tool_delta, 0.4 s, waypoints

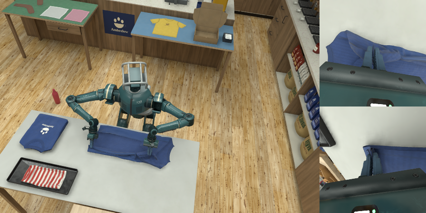R -435 1782 1097, -10 84 -54, 16 55 82, 4. L 42 1698 1000, -8 91 -41, -99 -1 17, 6. Base. Camera 2618, 5 75 66, 100 -7 0

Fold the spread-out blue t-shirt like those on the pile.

R500500500500500500497 L455499504500486500501 B500500500
